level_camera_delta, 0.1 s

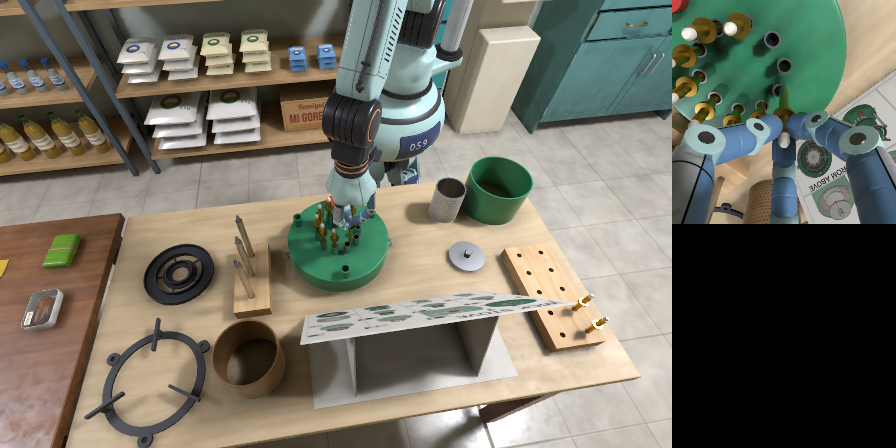R 23 583 455, 1 100 0, 43 0 -90, 4, tips 0 -10 146, 9 5 146, -8 5 146. Base. Camera 766, -1 80 61, 100 1 0

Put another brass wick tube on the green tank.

R494505501500500501499t500515492i481489487m520490486 B500500500
